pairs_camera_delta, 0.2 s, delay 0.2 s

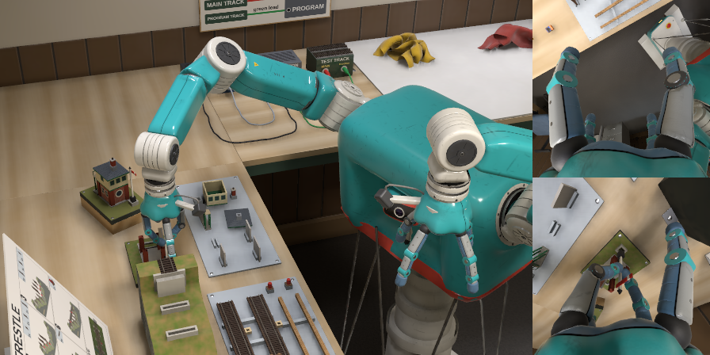R -205 127 1654, 0 82 57, -95 17 -25, 0, tips 0 -6 123, 76 0 122, 0 6 123, -76 0 122. L 256 125 1231, -1 83 56, -60 -45 66, 126, tips 0 73 123, 73 0 123, 0 -73 123, -73 0 123. Base. Camera 1919, 1 -83 -56

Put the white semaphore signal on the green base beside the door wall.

R: position x=+0 y=+7 z=+3 rotation rx=+0.0 ry=+0.2 rz=-0.3 thumb thumb_x=+0 thumb_y=+9 thumb_z=-5 index index_x=+0 index_y=+0 index_z=+0 middle middle_x=+0 middle_y=-13 middle_z=-8 ring ring_x=+0 ring_y=+0 ring_z=+0 | base forward=+0 left=+0 turn_left=+0.0
